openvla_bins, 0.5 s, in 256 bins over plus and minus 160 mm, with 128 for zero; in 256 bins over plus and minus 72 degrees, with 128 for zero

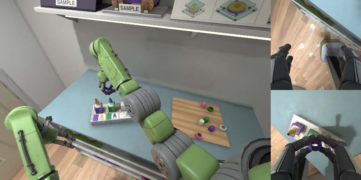R -148 0 686, 1 71 70, 81 -42 42, 2, tips 20 -8 144, 18 10 144, -18 14 145, -18 -17 146. L -391 277 585, 0 71 71, 99 -12 12, 126, tips 18 74 147, 18 -74 147, -18 -74 147, -18 74 147. Base. Head -10 45. Camera 684, 0 -71 -71

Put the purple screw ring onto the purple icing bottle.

69 151 113 128 118 118 0 128 128 128 128 128 128 128 128 128 128 128 128 128 128 128 128 128 128 255 128 128 128 128 128 128 128 128 128 128 128 128 128 128 128 128 128
